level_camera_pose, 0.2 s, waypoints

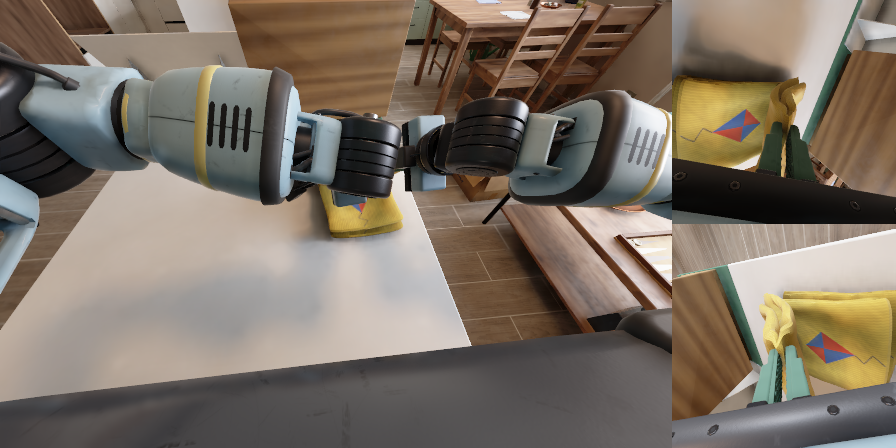R 119 299 368, -24 70 67, 11 71 -70, 7. L -1 295 340, -14 69 71, -15 -73 67, 7. Base. Head -6 54. Camera 1245, 0 81 58, 100 0 0
R530575342476570567511571430007 L500574335486569571485427567007 B500500500 E500500

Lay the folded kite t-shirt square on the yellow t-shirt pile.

R531579338474569567511572431006 L500578332486568572485427566005
